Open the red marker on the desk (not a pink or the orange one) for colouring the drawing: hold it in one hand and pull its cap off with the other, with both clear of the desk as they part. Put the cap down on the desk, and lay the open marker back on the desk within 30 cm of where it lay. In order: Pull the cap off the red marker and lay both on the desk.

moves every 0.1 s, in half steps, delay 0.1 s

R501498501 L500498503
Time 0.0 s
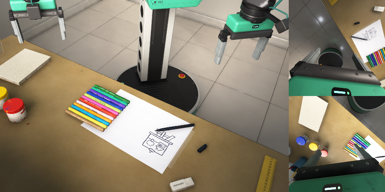C544 R429608420500600501597500523110e384576498 L570605398500600500403500476110e633561466

R510502495499496501500
R522512485497490503500
R540522471495484506500 L503498503
R555530458493478507500
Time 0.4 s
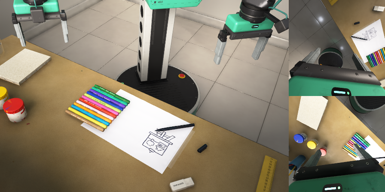C544 R432610418498600499596502528110e385575497 L570605398500600501403500476110e633561466

R565536449492474509500
R569540444491472510500
R571542443489470512500
R574542443491470510500e549470425
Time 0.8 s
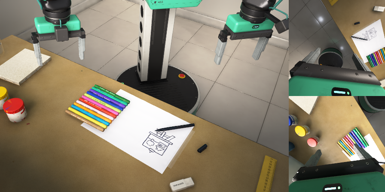C544 R445619406491599493588511546110e391569484 L570605398500600501403500476110e633561466

R575542441491470510500e554470425
R573540440489468512500
R574542443491470510500
R574542443491470510500
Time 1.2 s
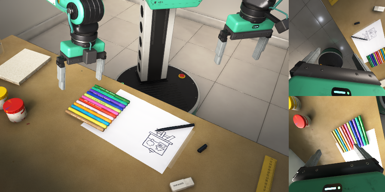C544 R461629392485598484574521564110e402563468 L570605398500600501403500476110e633561466

R572540441491470510500
R571538443491470510500
R561532450490474508500e560504449
R548528462492480506500e548502462
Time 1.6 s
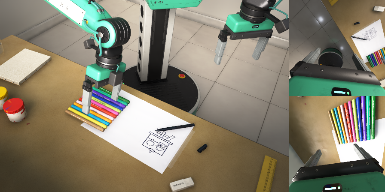C544 R476638380482595475556530577110e415564454 L570605398500600501403500476110e633561466

R530522476493488505500
R515520492
R504510498
R501502501500498500500
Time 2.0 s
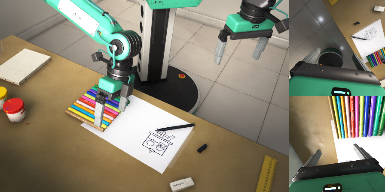C544 R481643375482594471550534580110e423564448 L570605398500600501403500476110e633561466

hold
hold
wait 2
R502496504
hold
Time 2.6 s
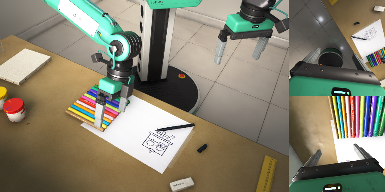C544 R481643375482594471549534580110e423565448 L570605398500600501403500476110e633561466

hold
R501498501 L500498503499502501460
R501514499500502500500 L496500502497506503460
R501530496 L489502501497512503460
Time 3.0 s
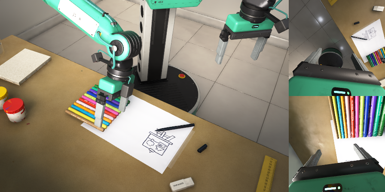C544 R481644375482594471549534580110e423565448 L569605398499600500403499477091e633561466

R501536496 L482506499493520505460
R497532497499502499500 L474508498492528506474
R486518506 L470508500490532508500
R474504517 L466508499489534509500
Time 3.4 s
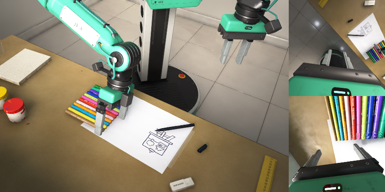C544 R481651374482594471551534579110e424568447 L565606397495600496400495494036e633563466

R467498524e475496518 L466508499489536509500
R466498526 L466508499489536509500
R469496523 L466508499489534509500
R470494521500500500460 L466508499489534509500e491512495
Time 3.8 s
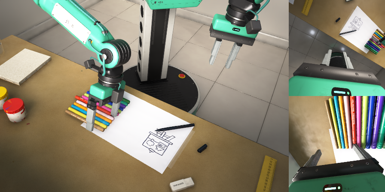C544 R474652378482594471551534579110e418568451 L557609397487599490403489521036e632567465

R478478518503500500460 L466508499491534510500
R484466521504500498460 L467508500491534510500
R472474542511500494460 L467508500489534509500
R452494567518500489474 L465508500489536509500
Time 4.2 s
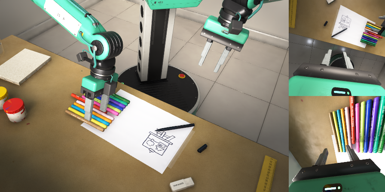C544 R469647383484595473551532580051e412567456 L549611396477597488413485546036e631570465

R439504582522500488500e441510562 L463508502489536509500
R438506584523500486500 L466508502489534509500
R442504582523500486500 L467508500489534509500
R447502576521500486500 L467508500489534509500
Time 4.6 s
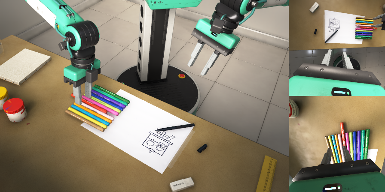C544 R456649400493599489553513584036e399570470 L542613396467594488429484569036e629575464

R458502562517500491500 L469506502490532508500
R470502545513500495500 L475506501492528509500
R484500523 L480506501493522507500
R496498507501500499500 L486502501496514504500
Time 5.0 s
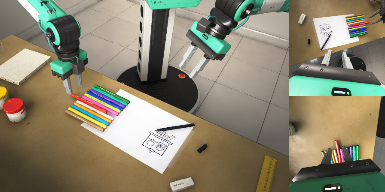C544 R448649411500600499554501584036e391574482 L535615395459591490447485584036e626580463

L493498502497508503500
Le494498497
hold
L502498504
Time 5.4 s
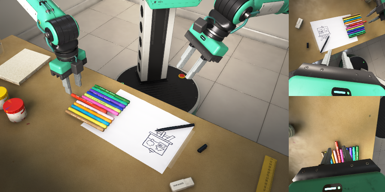C544 R447649411501600499554500584036e391574483 L533615395457590491452486587036e625581462

hold
R500498503
L502496504
L503494506
hold
